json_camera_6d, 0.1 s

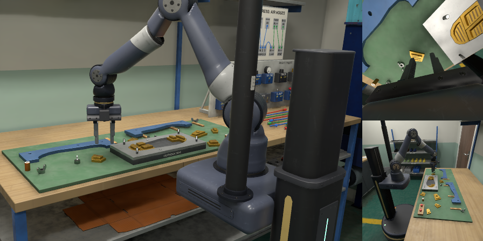R -262 66 1244, -4 97 24, 97 -2 24, 39. Base. Camera 457, 4 -97 -24
{"arm": {"position": [-0.262, 0.066, 1.244], "rotation": [-0.234, -0.245, 0.941, 0.972, -0.022, 0.235], "gripper": 0.039}, "base": [0.000, 0.000, 0.000]}

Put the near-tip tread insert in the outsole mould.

{"arm": {"position": [-0.280, 0.075, 1.234], "rotation": [-0.205, -0.242, 0.948, 0.978, -0.010, 0.209], "gripper": 0.039}, "base": [0.000, 0.000, 0.000]}
